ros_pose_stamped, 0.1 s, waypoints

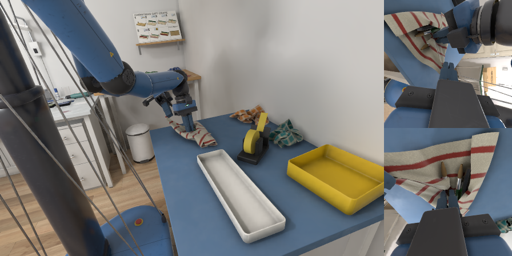R 422 90 27, 6 -22 -97, 96 28 0, 8. L 348 171 83, 11 -88 -47, -45 -47 76, 2. Base. Camera 275 -688 397, 18 89 -42, 97 -24 -10
right_pose: {position: {x: 0.4218, y: 0.0900, z: 0.0267}, orientation: {x: 0.595, y: 0.795, z: -0.071, w: 0.091}}
right_gripper: {position: 0.0083}
left_pose: {position: {x: 0.3483, y: 0.1712, z: 0.0831}, orientation: {x: 0.840, y: -0.171, z: 0.166, w: 0.487}}
left_gripper: {position: 0.0018}
base: {forward: 0.0000, left: 0.0000, turn_left: 0.000}

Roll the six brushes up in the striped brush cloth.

right_pose: {position: {x: 0.4218, y: 0.0900, z: 0.0267}, orientation: {x: 0.595, y: 0.795, z: -0.069, w: 0.090}}
right_gripper: {position: 0.0051}
left_pose: {position: {x: 0.3487, y: 0.1715, z: 0.0830}, orientation: {x: 0.841, y: -0.172, z: 0.167, w: 0.486}}
left_gripper: {position: 0.0003}
base: {forward: -0.0004, left: 0.0006, turn_left: 0.000}
